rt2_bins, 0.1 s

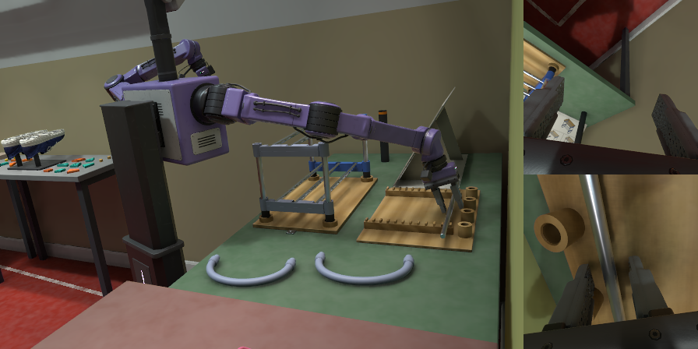R 510 -697 21, 11 -30 -95, -34 88 -32, 38. L 424 276 371, 32 -22 -92, 56 83 0, 94. Base. Camera -713 -1305 543, 62 74 -27, 74 -67 -12

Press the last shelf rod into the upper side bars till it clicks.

0 128 128 128 128 128 128 151 128 128 128 128 128 128 0 128 128 128
